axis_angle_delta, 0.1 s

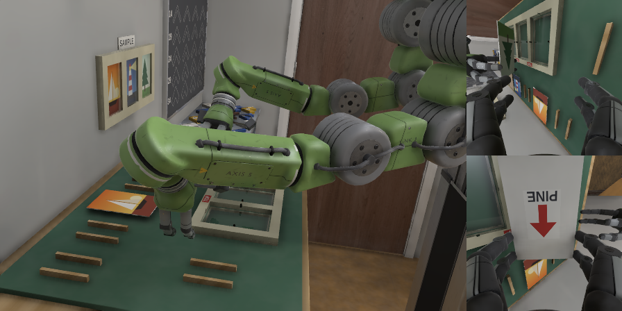R 524 41 128, 8 66 -75, -1 75 66, 96, tips 18 -56 147, 18 56 147, -18 56 147, -18 -56 147. L 521 238 130, 1 -76 -65, -1 65 -76, 108, tips 18 62 147, 18 -62 146, -18 -62 147, -18 62 147. Base. Camera 352 924 489, 12 -93 -35, -99 -15 7

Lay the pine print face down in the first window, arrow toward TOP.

right position: -0.8 1.2 -1.1; rotation: -1.00 -0.03 -0.05 9.8; gripper: 8.1; thumb: 0.0 0.4 0.0; index: 0.0 -0.6 0.1; middle: 0.0 -0.6 0.1; ring: 0.0 0.8 0.1
left position: 0.7 2.2 -0.5; rotation: 1.00 0.00 -0.01 4.9; gripper: 10.8; thumb: 0.0 -0.1 0.0; index: 0.0 0.0 0.0; middle: 0.0 -0.1 0.0; ring: 0.0 0.0 0.0
base: 0.0 0.0 0.0
